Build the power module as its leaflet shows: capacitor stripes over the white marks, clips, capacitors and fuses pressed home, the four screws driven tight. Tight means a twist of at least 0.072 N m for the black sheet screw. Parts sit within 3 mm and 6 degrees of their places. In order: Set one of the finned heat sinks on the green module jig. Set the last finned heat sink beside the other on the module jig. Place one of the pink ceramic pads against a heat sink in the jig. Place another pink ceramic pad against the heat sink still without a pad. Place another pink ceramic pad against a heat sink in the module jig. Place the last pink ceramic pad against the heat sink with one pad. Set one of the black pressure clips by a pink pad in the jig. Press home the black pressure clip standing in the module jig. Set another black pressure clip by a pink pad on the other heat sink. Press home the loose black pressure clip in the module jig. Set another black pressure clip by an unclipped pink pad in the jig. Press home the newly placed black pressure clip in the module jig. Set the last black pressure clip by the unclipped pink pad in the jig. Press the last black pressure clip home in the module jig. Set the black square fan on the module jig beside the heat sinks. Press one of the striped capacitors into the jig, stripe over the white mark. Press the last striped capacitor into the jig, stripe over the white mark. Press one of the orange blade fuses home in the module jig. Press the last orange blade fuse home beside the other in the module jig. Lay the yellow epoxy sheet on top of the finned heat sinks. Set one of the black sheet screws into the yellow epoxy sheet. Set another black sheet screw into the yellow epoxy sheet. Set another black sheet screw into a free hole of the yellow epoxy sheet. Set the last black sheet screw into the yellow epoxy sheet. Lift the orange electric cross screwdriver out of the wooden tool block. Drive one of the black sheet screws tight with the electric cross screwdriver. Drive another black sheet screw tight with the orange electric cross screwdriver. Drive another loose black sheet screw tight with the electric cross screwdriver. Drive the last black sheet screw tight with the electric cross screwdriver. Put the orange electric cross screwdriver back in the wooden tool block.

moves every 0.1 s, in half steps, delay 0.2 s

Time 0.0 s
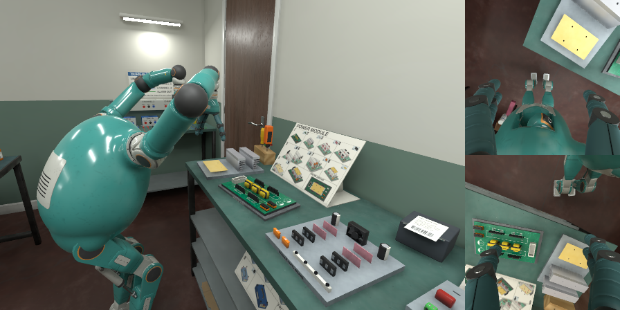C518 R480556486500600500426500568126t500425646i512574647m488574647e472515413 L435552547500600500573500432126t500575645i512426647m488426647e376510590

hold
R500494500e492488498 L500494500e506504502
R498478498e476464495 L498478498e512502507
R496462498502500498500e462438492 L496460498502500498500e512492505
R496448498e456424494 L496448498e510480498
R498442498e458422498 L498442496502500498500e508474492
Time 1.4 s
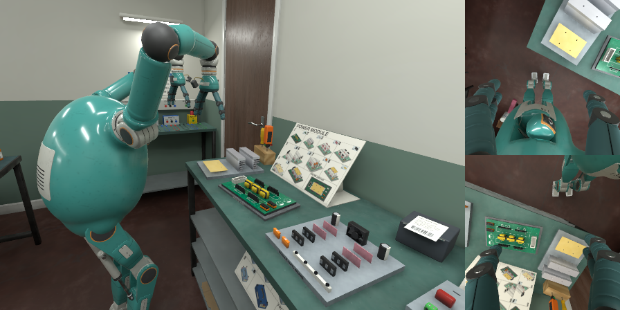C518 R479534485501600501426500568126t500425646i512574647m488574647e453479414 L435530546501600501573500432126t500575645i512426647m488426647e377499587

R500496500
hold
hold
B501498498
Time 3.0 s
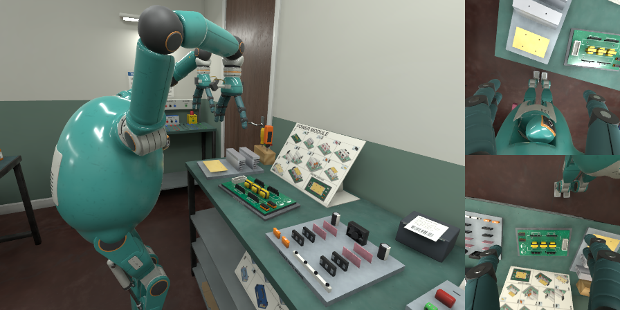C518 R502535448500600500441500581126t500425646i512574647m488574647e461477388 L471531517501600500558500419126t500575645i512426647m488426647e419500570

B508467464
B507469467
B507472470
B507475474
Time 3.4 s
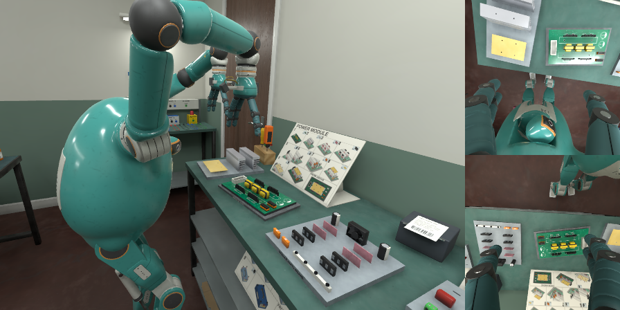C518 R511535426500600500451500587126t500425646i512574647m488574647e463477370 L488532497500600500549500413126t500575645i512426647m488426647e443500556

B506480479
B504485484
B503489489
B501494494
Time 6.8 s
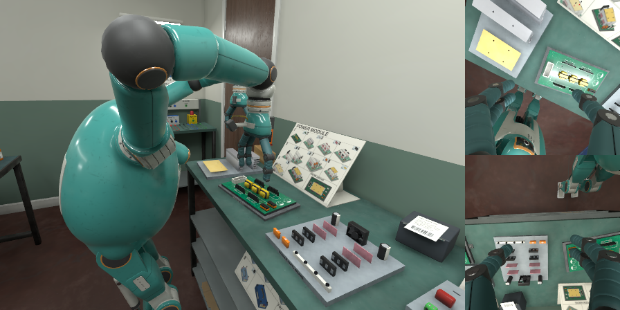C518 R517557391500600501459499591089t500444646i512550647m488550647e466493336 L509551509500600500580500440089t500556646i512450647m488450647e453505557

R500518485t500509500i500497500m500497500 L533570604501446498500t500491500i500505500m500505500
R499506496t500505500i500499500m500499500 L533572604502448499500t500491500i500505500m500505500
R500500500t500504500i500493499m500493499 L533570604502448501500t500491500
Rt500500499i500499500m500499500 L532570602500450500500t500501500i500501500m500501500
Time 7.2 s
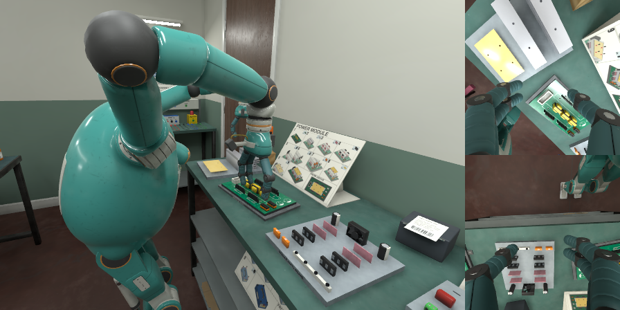C518 R516566385500600500459500591072t500453646i512541647m488541647e462492336 L517567533500600500597500478069t500547646i512462647m488462647e449514565

Rt500504500i500497500m500497500 L528564592501454498500t500494499i500507499m500507499
Rt500503500i500502500m500502500 L526556581502458499500t500497500i500501500m500501500
L521542563502468501500t500493499i500505499m500505499
Ri500502500m500502500 L513530546502478501500t500498500i500498500m500498500
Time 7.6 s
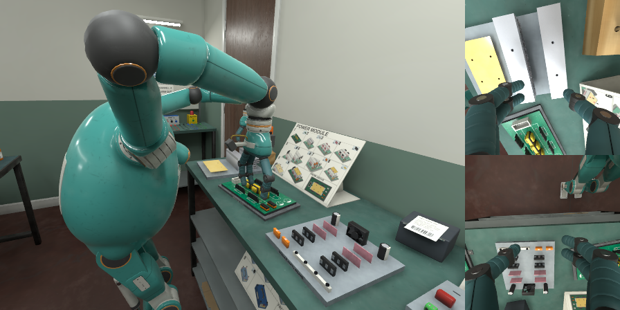C518 R516566385500600500459500591065t500456645i512538647m488538647e462492336 L524582555500600499599500516061t500542646i512464647m488464647e450523567

L508516523502488499500i500498500m500498500
L502504507501496498500
L500500500
Li500499500m500499500
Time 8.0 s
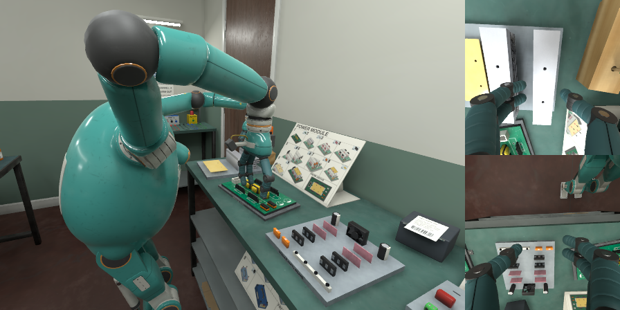C518 R517566385500600500459500591064t500459646i512540647m488540647e462492336 L528589565500600500594500534054t500537645i512466646m488466646e453527566

hold
hold
L500518500t500499500i500501500m500501500
L502534499
L502536499
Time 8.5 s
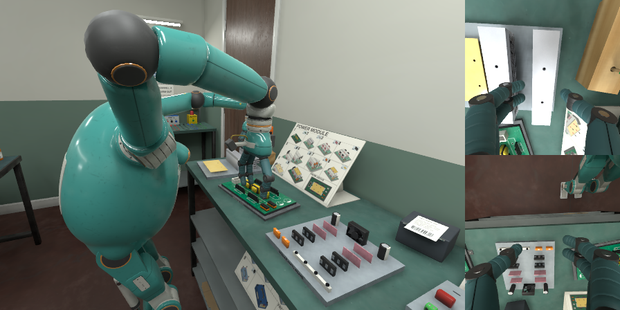C518 R516566385500600500459500591064t500459646i512540647m488540647e462492336 L528589565500600500594500534056t500537646i512464646m488464646e453527566

L502524499
L501514498
hold
hold
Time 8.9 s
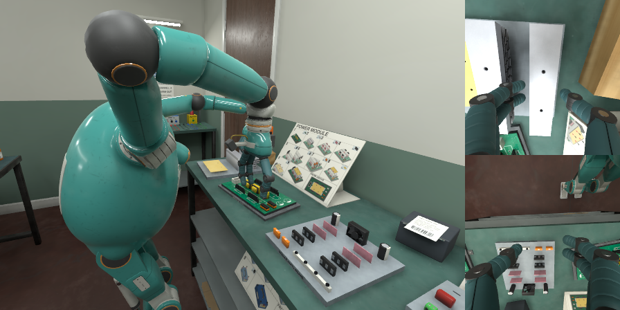C518 R517566385500600500459500591064t500459646i512540647m488540647e462492336 L528596565500600500594500534054t500536646i512465647m488465647e453531566

hold
Lt500491500i500508500m500508500
Lt500488500i500512500m500512500
Lt500488500i500512500m500512500
Lt500492498i500506499m500506499
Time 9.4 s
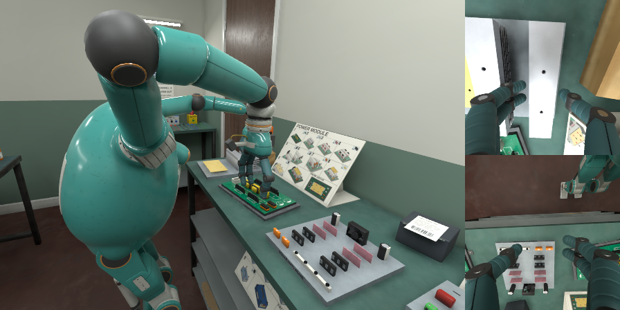C518 R516566385500600500459500591064t500459646i512540647m488540647e462492336 L528597565500600500594500534047t500533646i512468647m488468647e453531566

Lt500482493i500513496m500513496
Lt500472487i500521492m500521492
L500488500t500472488
L500466500t500470487i500524492m500524492
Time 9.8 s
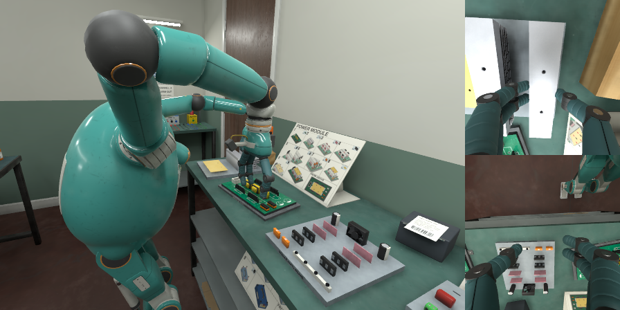C518 R516566385500600500459500591064t500459646i512540647m488540647e462492336 L528597565500600500594500534037t500527645i512474647m488474647e453531566

L502436499t500470487
L501408496
L502408488500506500500
L502424471500516500500
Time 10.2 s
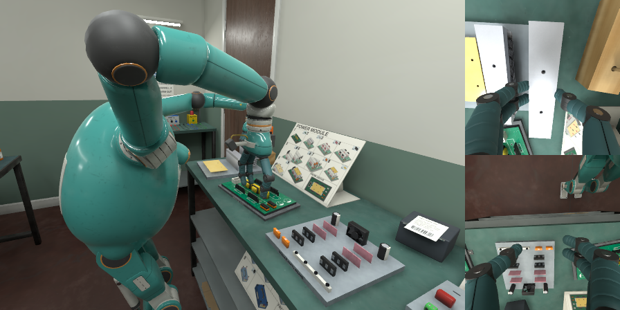C518 R517566385500600500459500591064t500459646i512540647m488540647e462492336 L528588565500600500594500534036t500526645i512474646m488474646e453528566

L504450451500534500500
L507472435500558500500
L506488425499572502500
L507496421499576502500
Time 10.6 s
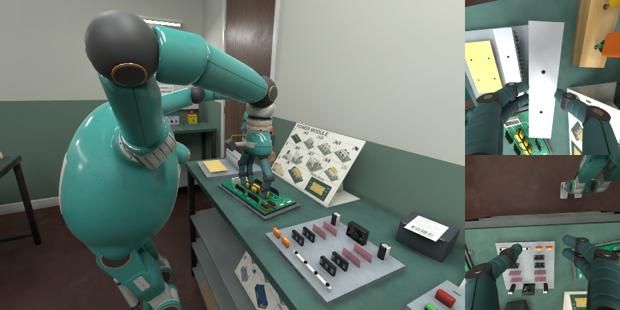C518 R517566385500600500459500591064t500459646i512540647m488540647e462492336 L529574557500600500599500514036t500526645i512474646m488474646e454520564

L507498421500578500500
L507498423500578500500
L507498423498576501500
L507500423498576501500
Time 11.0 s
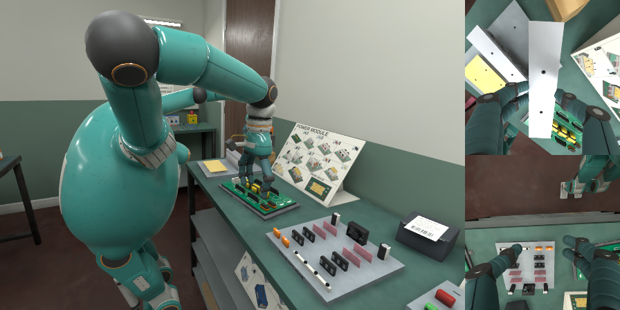C518 R517566385500600500459500591064t500459646i512540647m488540647e462492336 L530574540500600501590500457036t500526645i512474646m488474646e457520560

L507500421500576500500
L507498421500576500500
L507498423500576500500
L505500422500578500500
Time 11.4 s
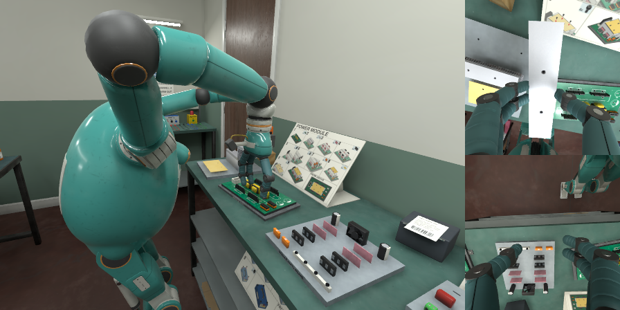C518 R517566385500600500459500591064t500459646i512540647m488540647e462492336 L532574523500600501551501414036t500526645i512474646m488474646e463521554

L505500420500578500500
L505498420500576500500
L507498421500576500500
L507498421500576500500
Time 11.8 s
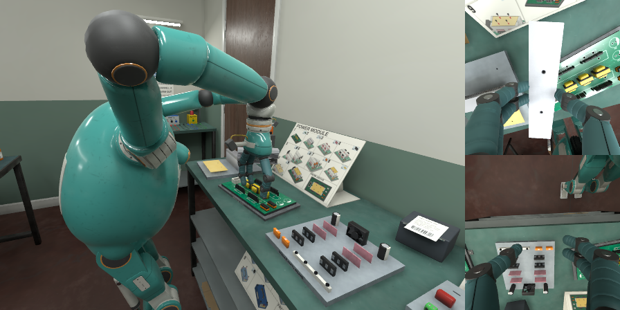C518 R517566385500600500459500591064t500459646i512540647m488540647e462492336 L533575507500600501501501400036t500526645i512474646m488474646e469522545

L507498423500576500500
L505498422498576499500
L504506430498568499500
L505518443501552498500
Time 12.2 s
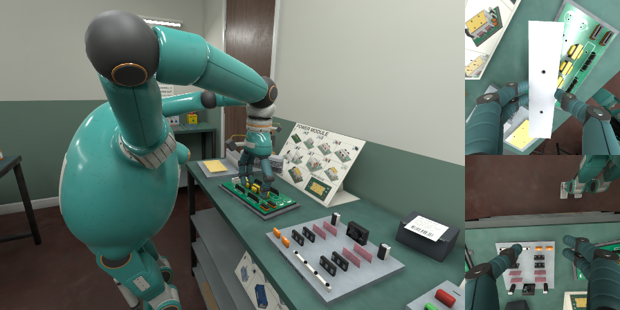C518 R517566385500600500459500591064t500459646i512540647m488540647e462492336 L534575490501600502445502416036t500526645i512474646m488474646e474523534

L503530463501530498500
L501538484500512500500
L499532496
L500514500
